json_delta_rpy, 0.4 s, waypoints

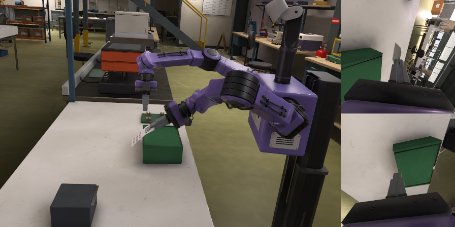R 610 -42 177, -5 27 -96, -98 -18 0, 0. L 544 143 169, 83 15 -53, 52 9 85, 0. Base. Camera 399 1256 626, 7 -94 -33, -99 -10 7

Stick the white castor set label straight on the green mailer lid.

{"right": {"position": {"x": -0.2, "y": 0.2, "z": 0.3}}, "left": {"position": {"x": -42.5, "y": -130.3, "z": -2.4}, "rotation": {"roll": 0.0, "pitch": 0.0, "yaw": 0.1}}, "base": {"forward": 0.1, "left": 0.0, "turn_left": 0.0}}
